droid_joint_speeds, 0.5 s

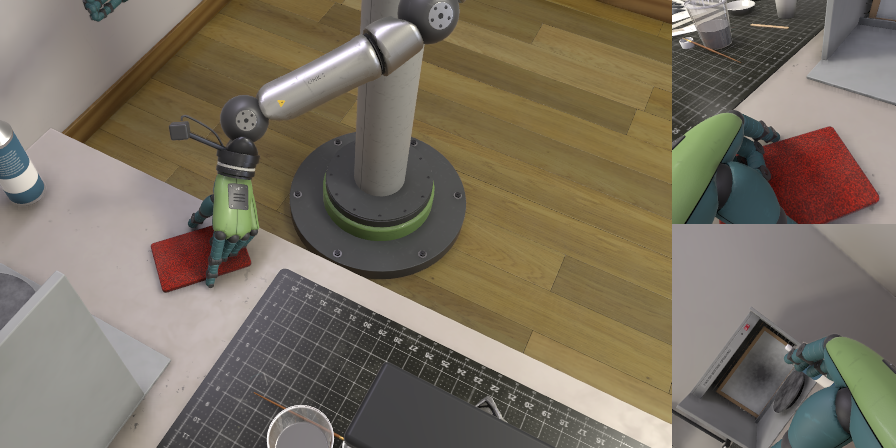R joints -20 35 -7 115 81 12 38, 493 -256 966, 69 72 7, 72 -69 6, 96, tips 15 -12 123, 21 106 124, 4 106 125, -13 107 122, -28 104 102. L joints 44 -2 -47 43 -14 -52 115, 735 51 760, 42 -33 -84, -61 -79 0, 73, tips 16 13 123, 15 -106 124, 6 -43 74, -10 -40 66, -22 -39 60. Camera 1100 524 1650, -48 -30 -82, -53 85 0

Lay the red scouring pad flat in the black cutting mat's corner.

[0.00, 0.00, 0.00, 0.00, 0.00, 0.00, 0.00, 0.00, 0.000, 0.000, 0.000, 0.000, 0.000, 0.000, 0.000, 0.000, 0.000, 0.000, 0.000, 0.000, 0.000, 0.000, 0.000, -0.01, 0.01, -0.01, 0.06, -0.05, -0.07, 0.03, 0.51, 0.000, -0.032, 0.002, 0.001, 0.026, 0.003, 0.000, 0.000, 0.000, 0.000, 0.000, 0.000, 0.000, 0.000, 0.000]
